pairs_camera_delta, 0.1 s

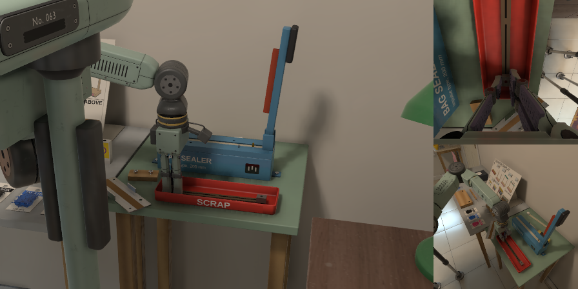R -97 88 1288, -1 91 42, -20 41 -89, 14. Base. Camera 642, 3 -91 -41

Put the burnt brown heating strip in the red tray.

position x=+0 y=+0 z=+0 rotation rx=+0.0 ry=+0.0 rz=+0.0 grip=+13 | base forward=+0 left=+0 turn_left=+0.0
